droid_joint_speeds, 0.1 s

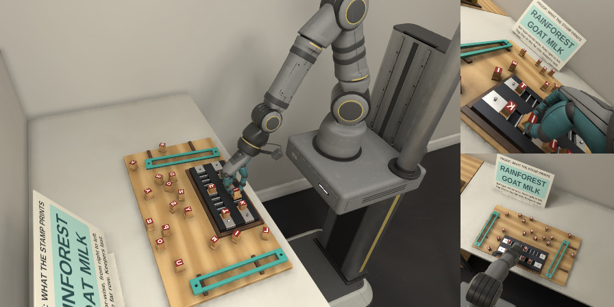R joints 37 12 37 140 1 -2 0, 415 32 62, -7 13 -99, 100 -1 -8, 6, tips 13 25 104, 14 51 105, 6 37 53. Torso joints 581. Base. Camera 732 646 754, -34 -70 -63, -92 40 5

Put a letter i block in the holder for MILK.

[-0.94, -0.06, -0.86, 0.06, 0.26, -0.21, -0.17, 1.00, 0.000, 0.000, 0.000, 0.000, 0.000, 0.000, 0.000, 0.000, 0.000, 0.000, 0.000, 0.000, 0.00]
